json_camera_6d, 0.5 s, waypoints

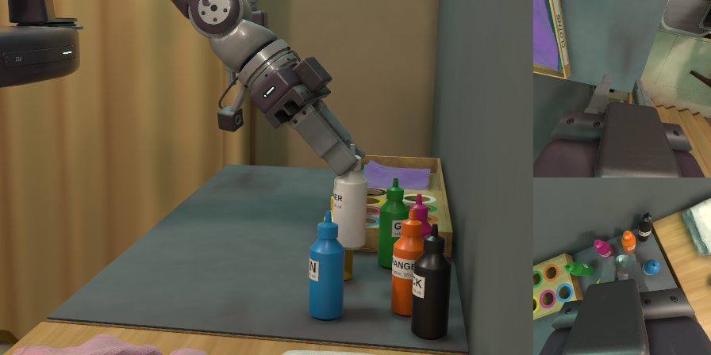R 90 -22 911, 64 76 -10, -38 20 -90, 21. L -41 -189 1524, 7 98 20, -98 3 18, 40. Base. Camera 337, 1 -98 -21
{"right": {"position": [0.090, -0.022, 0.911], "rotation": [0.665, -0.621, -0.414, -0.378, 0.197, -0.904], "gripper": 0.021}, "left": {"position": [-0.041, -0.189, 1.524], "rotation": [-0.174, 0.205, -0.963, -0.982, 0.033, 0.185], "gripper": 0.040}, "base": [0.000, 0.000, 0.000]}

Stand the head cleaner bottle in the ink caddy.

{"right": {"position": [0.107, -0.094, 0.929], "rotation": [0.683, -0.628, -0.373, -0.321, 0.201, -0.926], "gripper": 0.016}, "left": {"position": [-0.041, -0.189, 1.524], "rotation": [-0.174, 0.205, -0.963, -0.982, 0.033, 0.185], "gripper": 0.040}, "base": [0.000, 0.000, 0.000]}
